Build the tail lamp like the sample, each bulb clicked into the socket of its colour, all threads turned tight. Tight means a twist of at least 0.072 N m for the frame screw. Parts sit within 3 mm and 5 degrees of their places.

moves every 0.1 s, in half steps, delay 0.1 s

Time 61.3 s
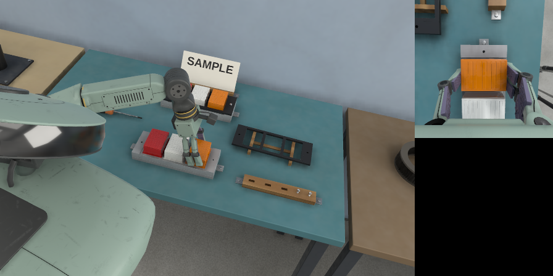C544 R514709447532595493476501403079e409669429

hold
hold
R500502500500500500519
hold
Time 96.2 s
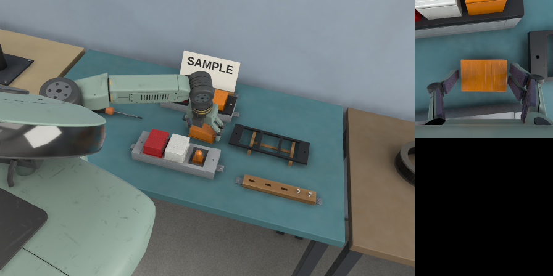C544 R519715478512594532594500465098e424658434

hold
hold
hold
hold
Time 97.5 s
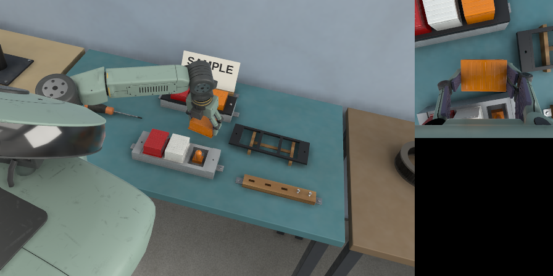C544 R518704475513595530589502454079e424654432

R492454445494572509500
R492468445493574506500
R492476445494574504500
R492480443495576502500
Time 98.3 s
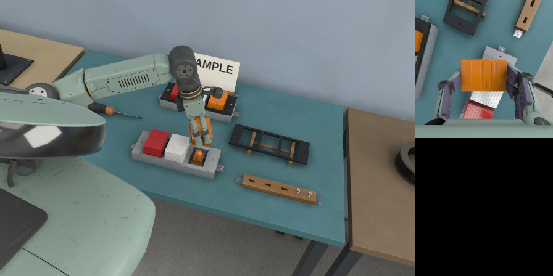C544 R515693453528596503505501400079e414660430

R496510466497546492500
R497516480498528495500
R499522491
R501520498
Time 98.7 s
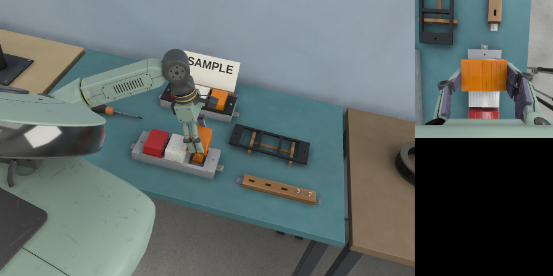C544 R514695447532594492476500403079e412669431

R500510500500500500500
hold
hold
R500510500
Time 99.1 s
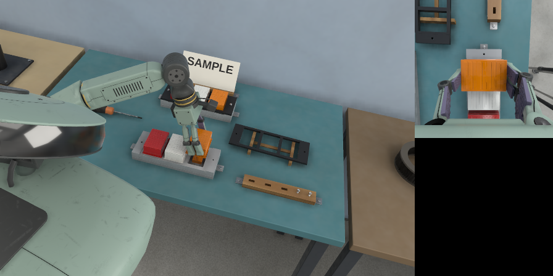C544 R514697447532594492476500403079e412671431

R498522499
R498536499501500503500
R500544500502500505500
R502542501503500508500
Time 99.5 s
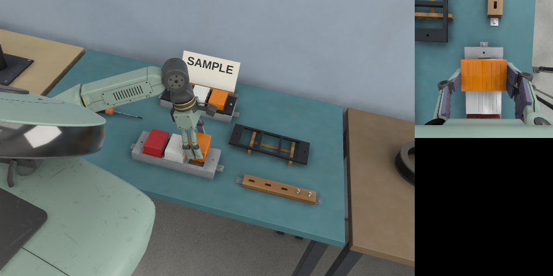C544 R514702447531595492476500403079e411673430

R502530501502500507500
R503516499
R504506500
R503504499500500496500
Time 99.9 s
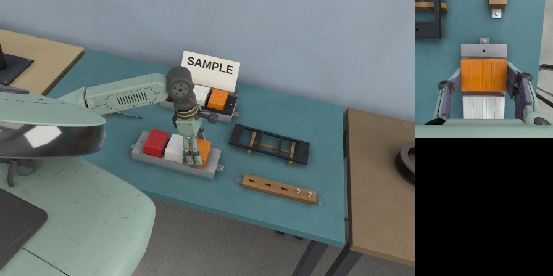C544 R514708447528596493476500403079e412674431

R500506500498500493500
R497504501497500490500
R496504500497500490500
hold
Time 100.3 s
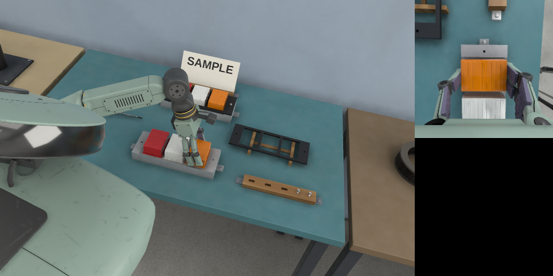C544 R514709447533594492476500403079e411676430

hold
hold
R500502500500500500519
hold
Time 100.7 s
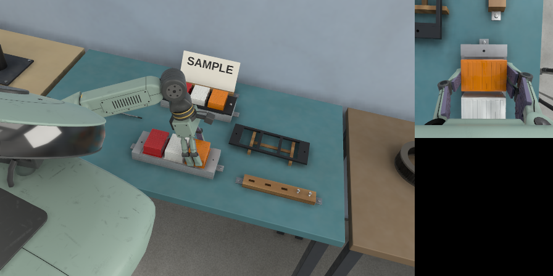C544 R514709447534594492476500403079e409678430

hold
hold
hold
hold
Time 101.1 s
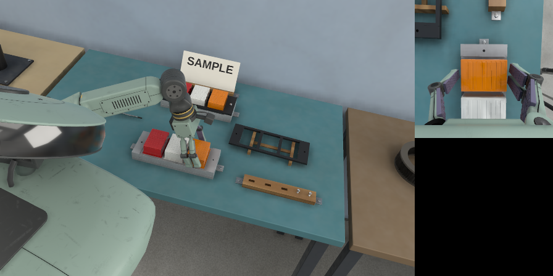C544 R514709447534594492476500403099e409678430

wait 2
R500488500500500500518
R497476501
R493460502
R492454503
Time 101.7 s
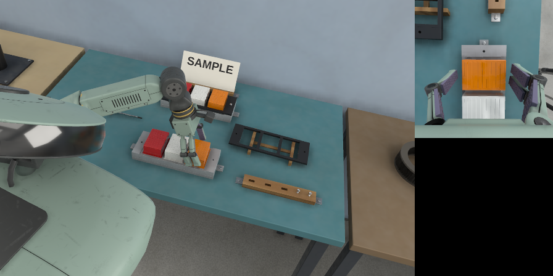C544 R514707447534594492476500403106e409677430

R505460509506500500500
R525476512514498503500
R554484521523498507500
R576486530529496509500
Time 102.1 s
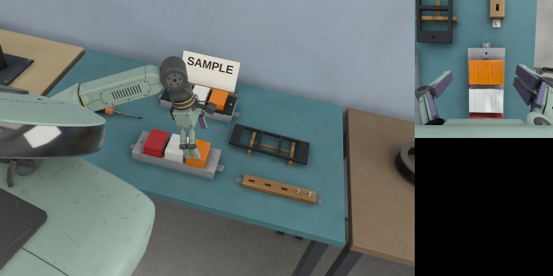C544 R515699448533594496476505403116e411671430

R597490538530496512500
R610492542527498513500
R619496543519498516500
R617500542510498517500
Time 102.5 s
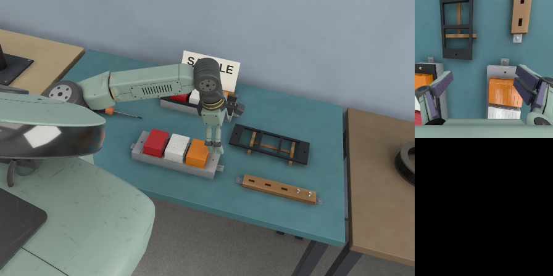C544 R534697456525596515477521405116e431660436

R619504543501500520500
R615510541492502520500
R602518536484502519500
R591524530478502517500
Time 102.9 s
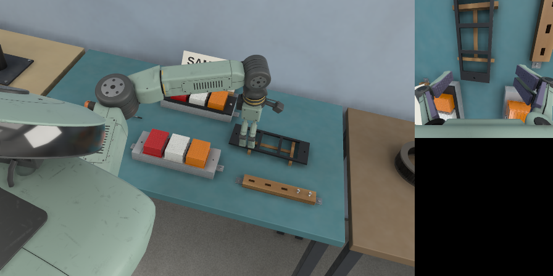C544 R557697464512598516474518405116e463655438

R570532524480500513500
R552538516485500511500
R529540509491500505500
R511534504
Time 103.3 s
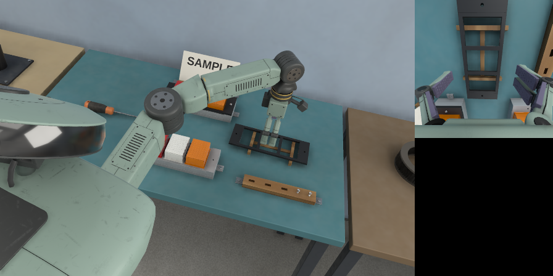C544 R573703469501600501472501404116e491659432

R501522503500500500500
R499510502
hold
hold
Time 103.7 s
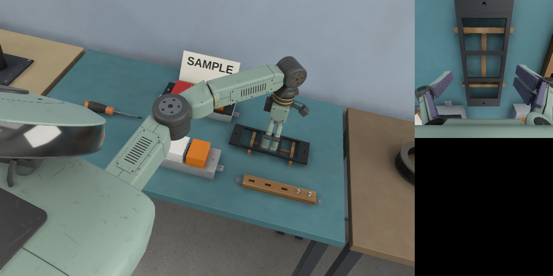C544 R574708469500600500472500404116e494662431

R500502500
R500508500
R500518500
R500530500
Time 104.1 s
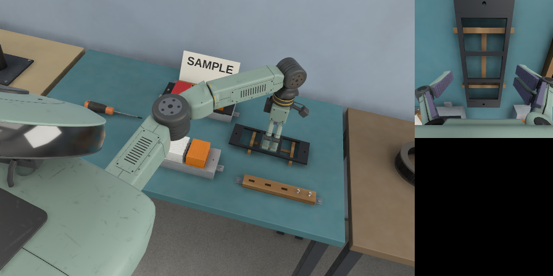C544 R574709469500600500472500404116e494662431

R500540500
R499538502
R499526502
R500512500
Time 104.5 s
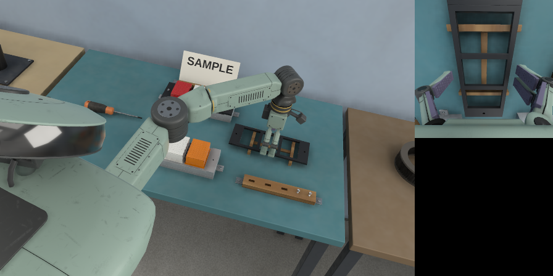C544 R574716470500600500472500404116e492665432

hold
hold
hold
R500500500500500500460
R500500500500500500460
R500500500500500500460
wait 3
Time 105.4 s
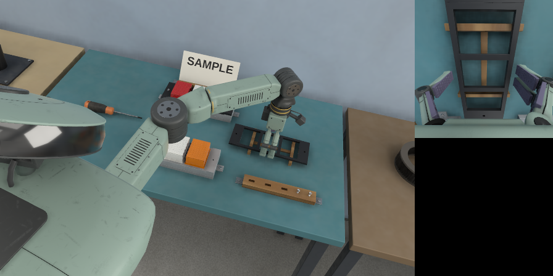C544 R574717470500600500472500404116e492666433

hold
R500500500500500500460
R500500500500500500460
R500500500500500500490
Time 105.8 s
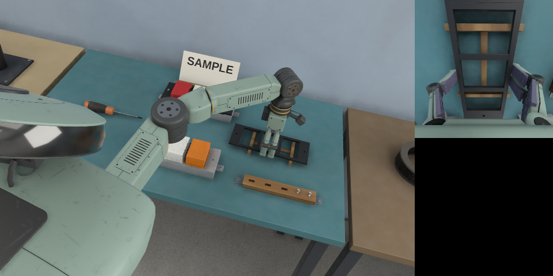C544 R574717470500600500472500404100e492666433

R500500500500500500490
R500500500500500500490
R500494500
R500486500
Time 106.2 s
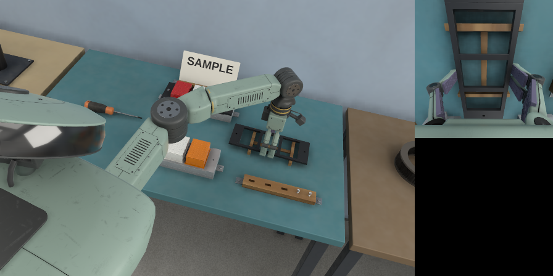C544 R574717470500600500472500404099e492666433

R494468498
R484448496
R456432491
R419428481
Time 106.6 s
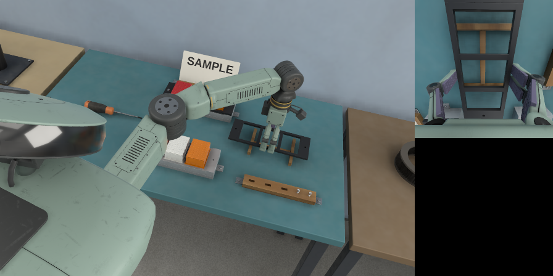C544 R572709469500600500472500404099e491663433

R388434473500498500500
R371448468e361474524
R365462466497498501500e359488515
R363474465
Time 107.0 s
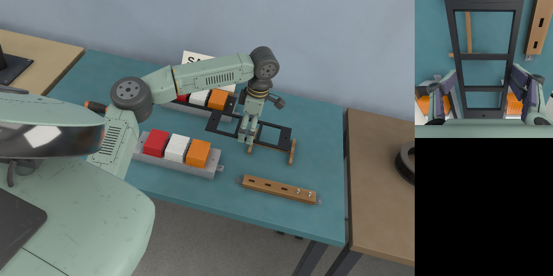C544 R549697463501600501473502404099e468656438

R361484466497498501500
R357490465497498501500
R359500465e361498471
R365510466497498503500e368482454
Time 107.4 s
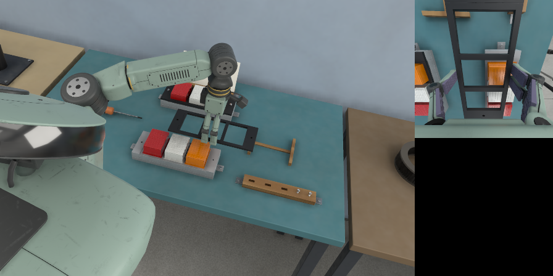C544 R521694457501600501474501403099e438655437

R381520470e384488452
R408532476497498501500
R448536486
R479534494
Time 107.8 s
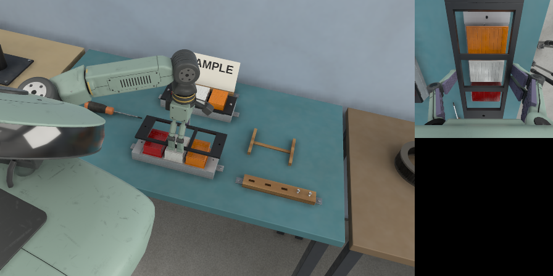C544 R499699451501600500476501403099e415654428

R494522498
hold
hold
hold
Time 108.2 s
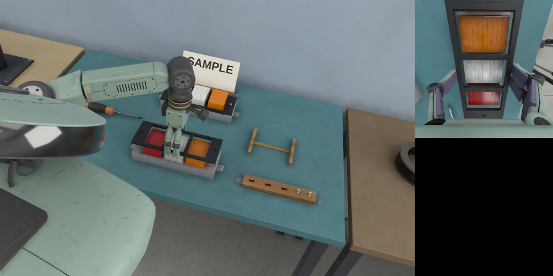C544 R498703451500600500476500403099e412657427

R502502501
R500506500
R500510500
R497512501
R497512501
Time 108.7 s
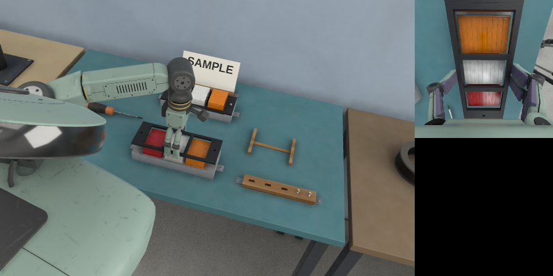C544 R498704451500600500476500403099e411657427

R500500500
hold
hold
hold
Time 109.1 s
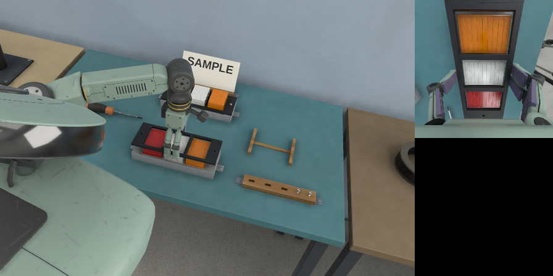C544 R498705451501600500476500403099e411658427

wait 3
R499500502502498501500
R499502502
hold
R497502501
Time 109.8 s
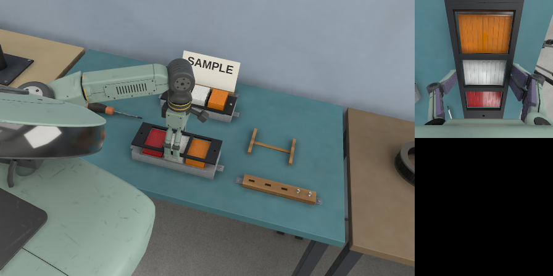C544 R498704451500600500476500403099e411657427

hold
R497502501
R498502499
R499502497
hold
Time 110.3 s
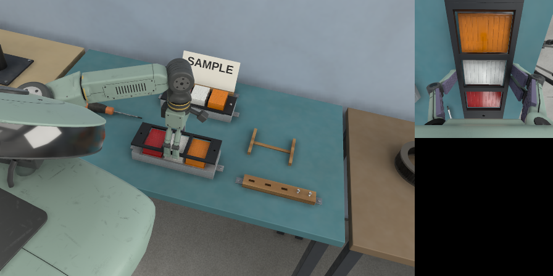C544 R497704451501600500477500403099e411658427

R501502498
R503502499
hold
R502502501
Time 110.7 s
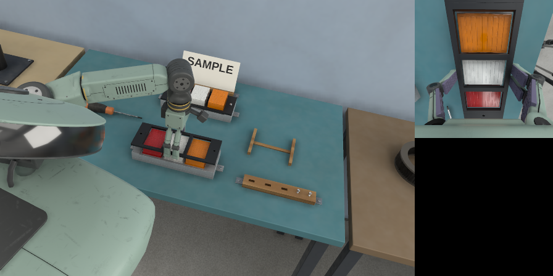C544 R498704451500600500477500403099e411658427

R501502503
hold
R499502502
R498502499
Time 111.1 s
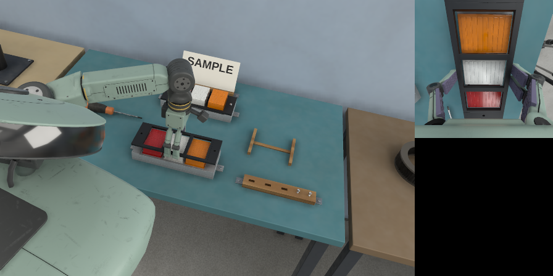C544 R498704451500600500476500403099e411658427

hold
hold
R500504500
R500508500
R500512500
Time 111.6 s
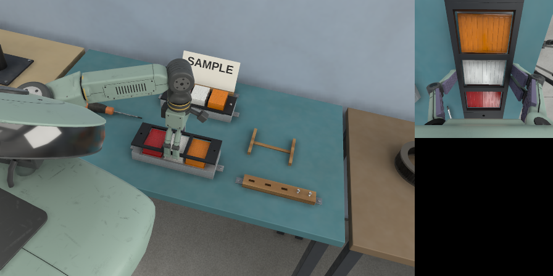C544 R498704451501600500477500403099e411658427

R500500500
hold
hold
hold
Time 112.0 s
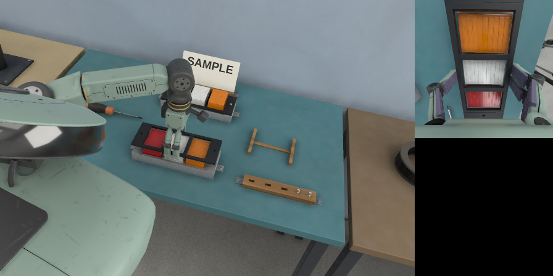C544 R498704451500600500476500403099e411657427

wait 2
R501500503
hold
R501500503
R499500502
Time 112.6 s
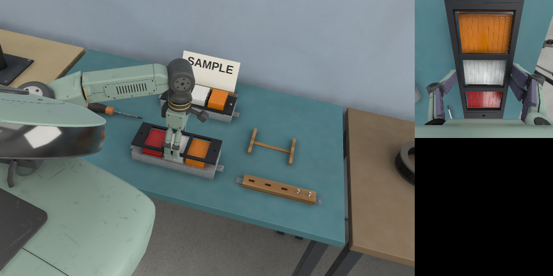C544 R498704451500600500476500403099e411657427

R496500500
hold
R497500497
R500500496
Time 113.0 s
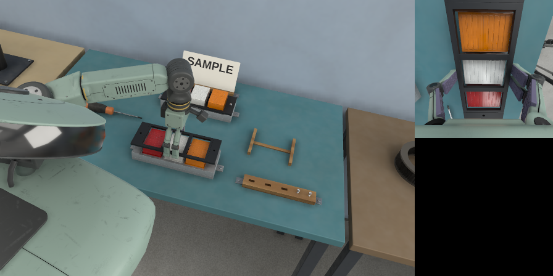C544 R497704451500600500476500403099e411657427

R501500496
R503500497
R504500500
R504500501
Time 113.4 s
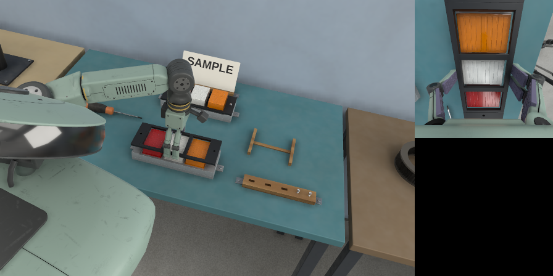C544 R498704450500600500476500403099e411657427

R503500503
R500500504
R497500501
hold
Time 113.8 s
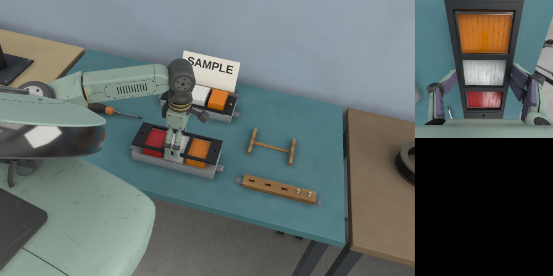C544 R498705451500600500476500403099e412657428

hold
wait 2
R498504499
R498508499
R500512500
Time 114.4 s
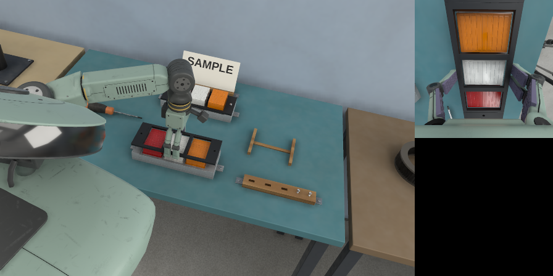C544 R498705451500600500476501403099e411657427

R500512500
R500512500
R500510500
R500512500
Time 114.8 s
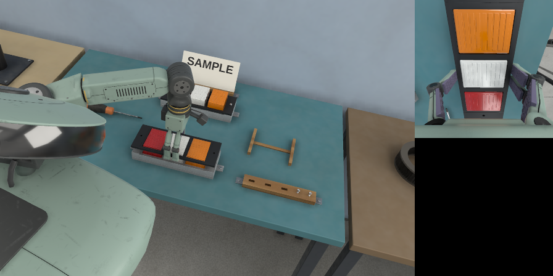C544 R497707451500600500476500403099e411659428

R500512500
R500512500
R500512500
R500512500
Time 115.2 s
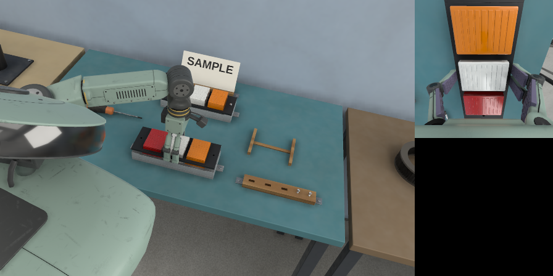C544 R497710451500600500476500403099e411660428

R500512500
hold
hold
R500500500
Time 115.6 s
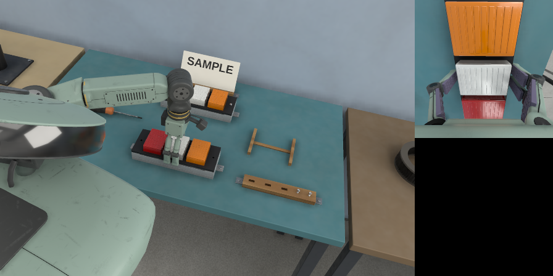C544 R497712451500600500476500403099e410661428

hold
R500500500500500500515
hold
hold
hold
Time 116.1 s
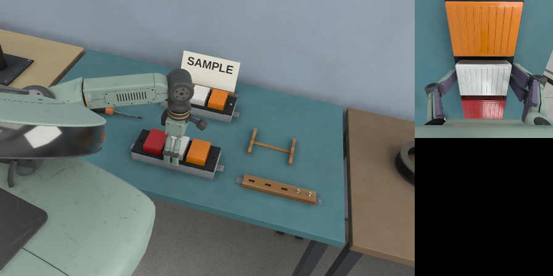C544 R498712451500600500476500403105e410661428

hold
hold
hold
R500492500
R500478500
